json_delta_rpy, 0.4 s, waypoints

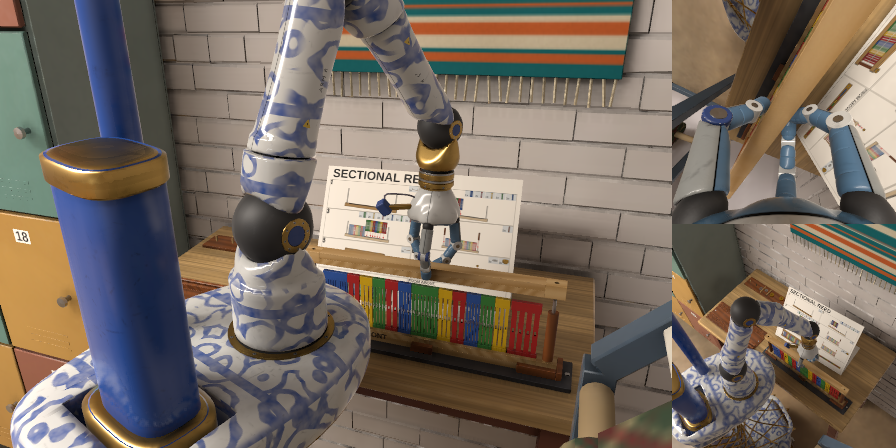R 366 -60 175, -8 -1 -100, 93 35 -8, 18, tips 0 -26 147, 7 11 141, -6 11 141. Base. Camera -426 -574 664, 67 63 -39, 67 -74 -3

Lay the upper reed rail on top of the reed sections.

{"arm": {"position": {"x": 0.0, "y": 0.0, "z": -10.0}, "rotation": {"roll": 0.0, "pitch": -0.1, "yaw": 0.0}, "grip": 0.02, "thumb": {"thumb_x": 0.0, "thumb_y": 16.9, "thumb_z": -7.0}, "index": {"index_x": -2.1, "index_y": -8.2, "index_z": -3.1}, "middle": {"middle_x": 2.1, "middle_y": -9.1, "middle_z": -3.1}}, "base": {"forward": 0.2, "left": -0.3, "turn_left": 0.0}}
